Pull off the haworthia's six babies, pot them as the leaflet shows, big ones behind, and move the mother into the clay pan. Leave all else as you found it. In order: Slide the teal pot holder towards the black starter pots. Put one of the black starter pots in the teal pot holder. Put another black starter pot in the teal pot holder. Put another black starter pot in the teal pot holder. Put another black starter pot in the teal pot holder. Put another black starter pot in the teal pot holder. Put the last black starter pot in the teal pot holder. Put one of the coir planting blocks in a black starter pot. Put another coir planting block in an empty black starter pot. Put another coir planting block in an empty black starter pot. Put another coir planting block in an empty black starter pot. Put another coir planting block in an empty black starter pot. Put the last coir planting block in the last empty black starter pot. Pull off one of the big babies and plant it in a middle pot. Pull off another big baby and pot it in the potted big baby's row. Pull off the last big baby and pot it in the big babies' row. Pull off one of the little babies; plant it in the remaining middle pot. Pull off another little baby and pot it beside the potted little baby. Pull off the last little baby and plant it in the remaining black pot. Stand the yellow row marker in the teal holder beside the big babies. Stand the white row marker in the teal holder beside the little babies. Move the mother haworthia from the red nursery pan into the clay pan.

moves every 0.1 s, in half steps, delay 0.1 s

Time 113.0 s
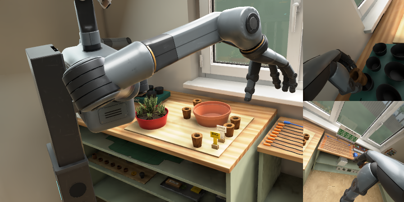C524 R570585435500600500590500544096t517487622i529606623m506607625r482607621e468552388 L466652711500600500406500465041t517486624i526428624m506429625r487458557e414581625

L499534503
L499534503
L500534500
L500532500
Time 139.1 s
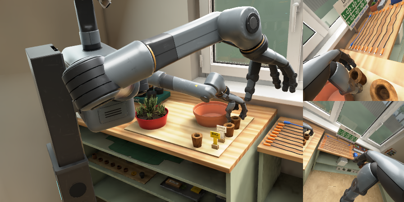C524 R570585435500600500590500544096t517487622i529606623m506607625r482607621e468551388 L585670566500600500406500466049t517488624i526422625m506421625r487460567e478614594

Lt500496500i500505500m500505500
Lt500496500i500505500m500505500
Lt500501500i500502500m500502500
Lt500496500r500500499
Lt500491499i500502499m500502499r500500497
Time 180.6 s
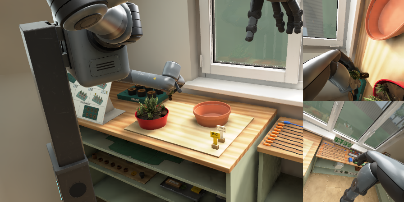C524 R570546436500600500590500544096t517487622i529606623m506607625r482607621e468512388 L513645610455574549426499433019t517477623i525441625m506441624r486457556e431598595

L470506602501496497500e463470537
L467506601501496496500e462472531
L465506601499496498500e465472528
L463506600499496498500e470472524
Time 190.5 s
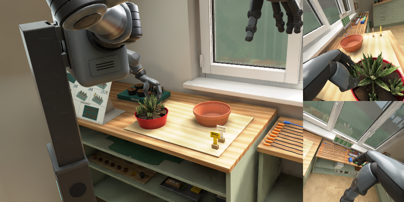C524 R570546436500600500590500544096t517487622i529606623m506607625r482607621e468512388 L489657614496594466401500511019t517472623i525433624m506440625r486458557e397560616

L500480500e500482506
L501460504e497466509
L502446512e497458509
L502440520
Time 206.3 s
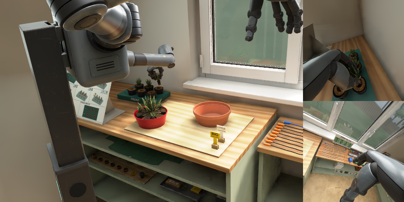C524 R570546436500600500590500544096t517487622i529606623m506607625r482607621e468512388 L497651688514594530590500456016t516470623i525436624m506439625r486457556e447589603

L496528495
L497532499
L500532500
L500528500
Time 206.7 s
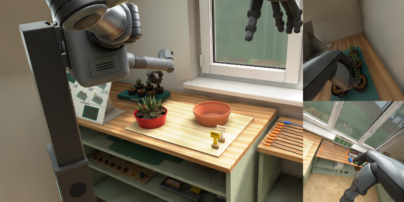C524 R569545436500600500590500544096t517487622i529606623m506607625r482607621e468512388 L496658687514594530590500456016t516470623i525436624m506440625r486457556e448590601

L500520500
L500510500
Lt500491498
hold
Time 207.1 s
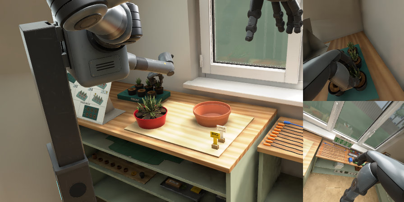C524 R570546436500600500590500544096t517487622i529606623m506607625r482607621e468512388 L496662687514594530590500456016t516470623i525436624m506440625r486457556e451590600

hold
L500502500t499494498i501500500m500507497
L500504500t500498499m500502499
Lt500501500m500499500
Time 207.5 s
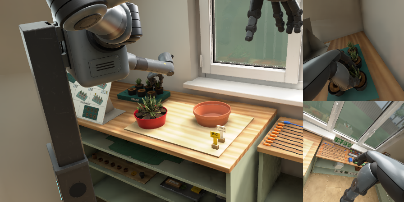C524 R570546436500600500590500544096t517487622i529606623m506607625r482607621e468512388 L496662687514594530590500456016t516470623i525436624m506440625r486457556e451590600

Lt500501500i500498500m500499500
Lt499502500i500498500m500498500
L499496498t500503500i500497500m500498500
L497480497t500506500i501493500m500491499r500501502
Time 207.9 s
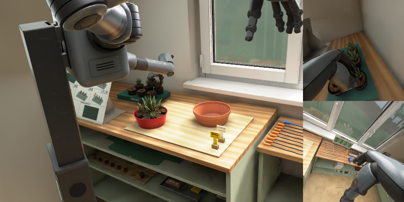C524 R570546436500600500590500544096t517487622i529606623m506607625r482607621e468512388 L496662686514594530590500456020t516472623i525433624m506438625r486457556e451590600

L496462493t500511500i501486500m500482499r500501505
L494442489t500515500i502479500m500476498r500500506e453506511
L491432486500502500500t500511500i502481499m500479498r500501505
L492438475500512500500i501491500m500492499r500501505
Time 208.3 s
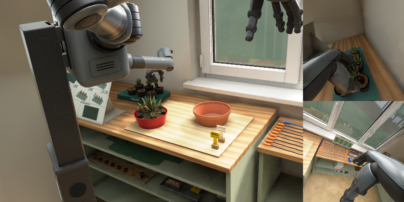C524 R570546436500600500590500544096t517487622i529606623m506607625r482607621e468512388 L495652685515594530590500456052t516485623i527415624m506417624r487458561e444591601

L491450465500522500500i500503500m500503501r500501504
L489460453499528503500i499508501m500507501r500501503
L487466441499534503500m500505501
L484478438501536502500i500504500
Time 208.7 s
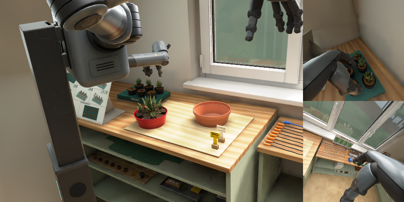C524 R570546436500600500590500544096t517487622i529606623m506607625r482607621e468512388 L493641674520594526579501438055t516489623i527416625m506417624r487460566e425595600

L483488440501536502500e418500486
L482494443501536502500e421492489
L480498445499536503500
L479502448498536501500
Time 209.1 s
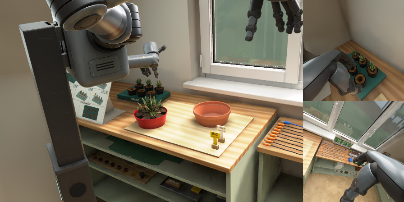C524 R570545435500600500590500544096t517487622i529606623m506607625r482607621e468512388 L489639662524595522562503421054t516489623i527418624m506418624r487460566e412594598

L480502450500536500500
L480504452500536500500
L478504452500536500500
L478504452500536500500e436464489
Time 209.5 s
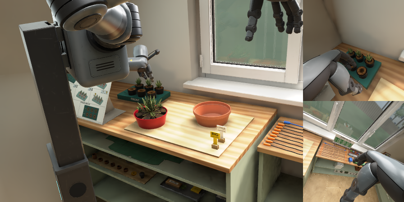C524 R570546436500600500590500544096t517487622i529606623m506607625r482607621e468512388 L485639651529595515538503407054t516489623i527418624m506418624r487460566e396591594

L478506452500536500500e439460492
L478506452499536498500e442460489
L478506450497536499500e443458487
L478504450497536499500e448454487
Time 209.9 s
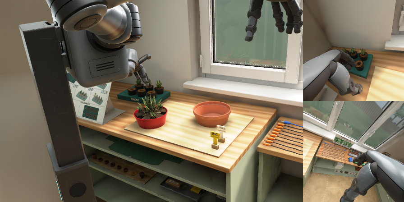C524 R570546436500600500590500544096t517487622i529606623m506607625r482607621e468512388 L480640640532595506511503401054t516489623i527418624m506418624r487460566e382583592

L476504451497534499500e452452488
L475504449497534499500e454450487
L473504448497536499500
L468502447497536499500
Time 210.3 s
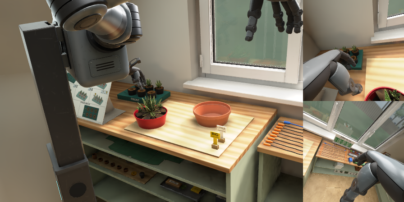C524 R570546436500600500590500544096t517487622i529606623m506607625r482607621e468512388 L475641628532595496484502401054t516489623i527418624m506418624r487460566e371572589

L466502446497536499500
L463502444497534499500
L463504449497530499500e471450482
L475514462498522501500
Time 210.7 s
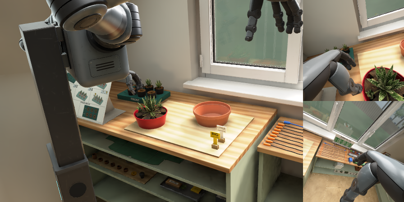C524 R569546436500600500590500544096t517487622i529606623m506607625r482607621e468512388 L467642616530594486458500409054t516489623i527418624m506418624r487460566e363561584

L490522474500516500500
L496518489
hold
L500500500
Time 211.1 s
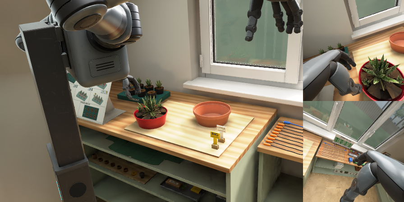C524 R570546436500600500590500544096t517487622i529606623m506607625r482607621e468512388 L464645611529594484449500414054t516489623i527418624m506418624r487460566e361558582

hold
L502500499t501498500i500503500m500503500
L505510494500496500500t501495500i500505500m500505500
L507520489500490500500i500505500m500505500
L508526487498486501500t500496500i500505500m500505500
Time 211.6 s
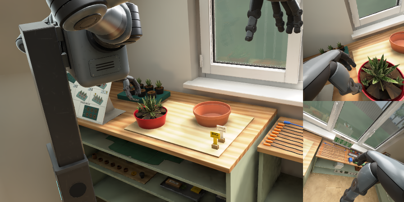C524 R570545436500600500590500544096t517487622i529606623m506607625r482607621e468512388 L465647610529594484453500412046t517485623i526422624m506422624r487460566e361562580

L508528487500484500500t500496500i500504500m500505500
L509532489500482500500i500504500m500505500
L512534490500484500500t500496500i500504500m500505500
L514540491500488500500t500496500i500504500m500505500e519544481
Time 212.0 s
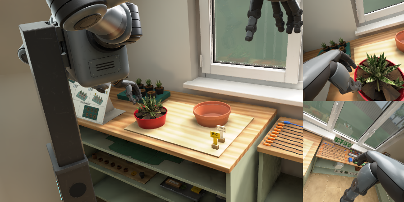C524 R569545435500600500590500544096t517487622i529606623m506607625r482607621e468512388 L468654607531594488464500407037t517481623i526427624m506428624r487460566e364573573

L515544493t500496500i500504500m500505500
L511538496t500496500i500504500m500505500
L508526498t500496500i500504500m500505500
L504512499t500501500i500504500m500505500
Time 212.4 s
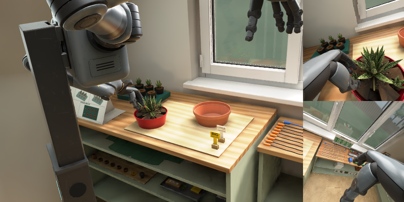C524 R570546436500600500590500544096t517487622i529606623m506607625r482607621e468512388 L470662606532594489466500406028t517477623i525432624m506433625r487460566e367579571

L501504497i500504500m500505500
Li500504500m500505500
Li500504500m500505500
Li500504500m500500499
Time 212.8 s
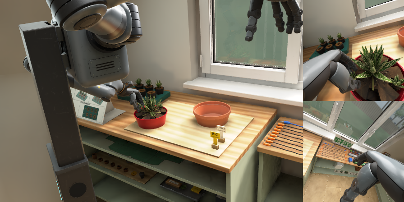C524 R570546436500600500590500544096t517487622i529606623m506607625r482607621e468512388 L471663606531594489466500406024t517479623i525437624m506439625r487460566e368580570

Li500504500m500499499
Li500504500m500499500
Li500504500
Li500505500
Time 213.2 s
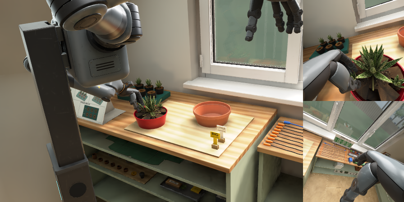C524 R570546435500600500590500544096t517487622i529606623m506607625r482607621e468512388 L471663606532594489466500406022t517479623i525441625m506438625r487460566e368580570

Lt500496500i500501500m500501500
Lt500491499i500503499m500503499r500500498
Lt501486497i500505497m500506497r500500497
L498498501t501488497
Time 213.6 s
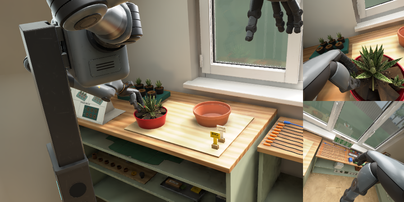C524 R570546436500600500590500544096t517487622i529606623m506607625r482607621e468512388 L471663606531594489466500406017t517474623i524443625m506439625r487460565e368580570

L498496501t500492498i500504498m500504498r500500497
L500490500t500491498i500504499m500505498r500500497
L500486500t499501501i500500501m500501500
L500484500r500500497
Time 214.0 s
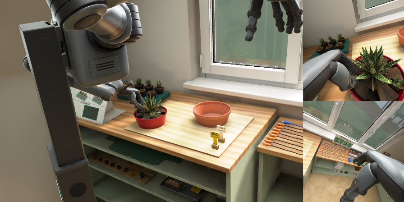C524 R569545436500600500590500544096t517487622i529606623m506607625r482607621e468512388 L471662606532594489466500406004t518466621i524448622m506443623r487460562e367580571

L500484500t500500501i500500501m500503500
L503484501t501496499r500499497
L503488501t501494498i500502499m500503499
L500494500t501493498i500503499
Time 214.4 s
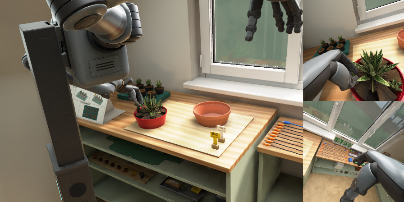C524 R570546435500600500590500544096t517487622i529606623m506607625r482607621e468512388 L471658606532594489466500406005t518467622i524447624m506443624r487459558e366578571

Lt500493498i500503499m500505498r500499499
Lt500493498
Lt500491497i500505498m500508497r500499499
L500498500t500490497m500508497r500499499
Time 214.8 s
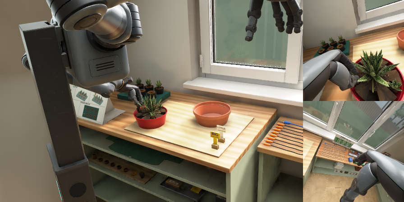C524 R570545436500600500590500544096t517487622i529606623m506607625r482607621e468512388 L471658606532594489466500406002t518465622i524449623m506444624r487458557e366578571

L498482501i500505499
L494462502m500508497
L487448504t500489497e481458519
L480442510t500494499i500502500m500506498
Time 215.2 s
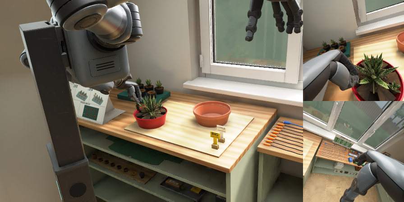C524 R570546436500600500590500544096t517487622i529606623m506607625r482607621e468512388 L470652606532594489466500406001t518466622i524450623m506445624r486457556e365575572

L479452519500496500500
L481470531500488500500i500502499
L489496552501480502500t500492498
L497516570501472502500t500490497i500503499m500507497e521530512
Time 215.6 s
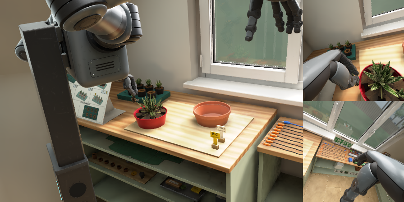C524 R569545435500600500590500544096t517487622i529606623m506607625r482607621e468512388 L465644614532594491474500403002t518466623i524451624m506445624r486457556e361568575

L503522583501466502500m500508497e531544517
L508518584501464504500t500490497e538550519
L510510579501462504500t500488496i500504498m500509496e543550522
L511500574501462504500t500487496i500505498
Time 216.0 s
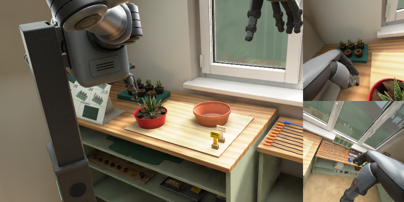C524 R570545436500600500590500544096t517487622i529606623m506607625r482607621e468512388 L467648632532595500501500400001t518466623i524451624m506445625r486457556e369578579

L512494570501462504500t500486495m500510495
L512492565501464504500
L513490561501464502500
L513488559500462500500e553532523
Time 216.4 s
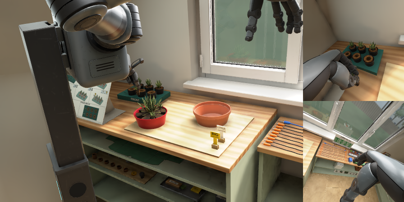C524 R570545435500600500590500544096t517487622i529606623m506607625r482607621e468512388 L469646645529595508526500403001t518466623i524451624m506445625r486457556e377585582

L510490558500462500500
L510492558502464499500t500489497i500504499
L509494556502464499500t500490497i500503499m500509495
L507494556501462497500t499491498i500502499m500508496
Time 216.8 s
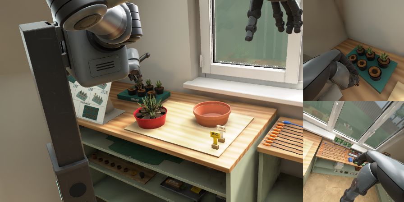C524 R570545436500600500590500544096t517487622i529606623m506607625r482607621e468512388 L471644660526595517555500416001t518466623i524451624m506446625r486457556e393593588

L503498562501462497500t500490497i500502499
L502502565502464499500e562508529
L497510568502464499500
L490518568502466499500t500488496i500503499m500509496
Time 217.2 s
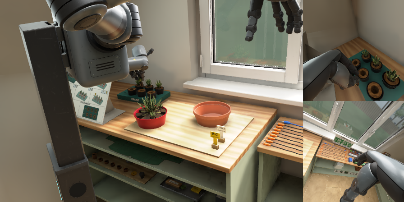C524 R570545435500600500590500544096t517487622i529606623m506607625r482607621e468512388 L471645675522594525576499435001t518466623i524451624m506446625r486457556e407596594

L490526554502474499500t500490497i500502499m500508496
L493526536502482499500t500488496i500503499m500509495
L495516518t500487496i500504499m500510495
L497504505t500486495
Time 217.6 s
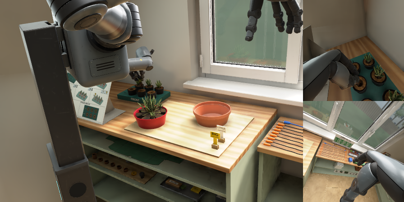C524 R570546436500600500590500544096t517487622i529606623m506607625r482607621e468512388 L470650684518594528585499447001t518466623i524451624m506446625r486457556e415596596

Lt500488496m500509495
Lt499491497i500502499m500508496
L500502500
L500510506i500501499
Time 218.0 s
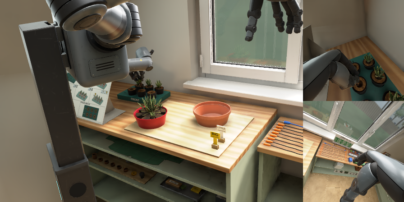C524 R569545435500600500590500544096t517487622i529606623m506607625r482607621e468512388 L469650684518594528585499447001t518466623i524451624m506446625r486457556e415596596

L497520511500498500500
L499528509
L497534505
L499534503
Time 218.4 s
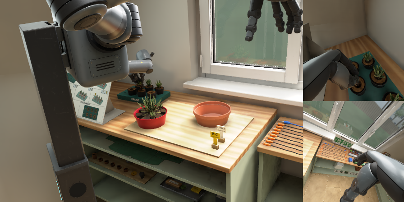C524 R570546436500600500590500544096t517487622i529606623m506607625r482607621e468512388 L469656685518594528585499448001t518466623i524451624m506446625r486457556e418597596

L500532500
L499526498
L499520498
hold
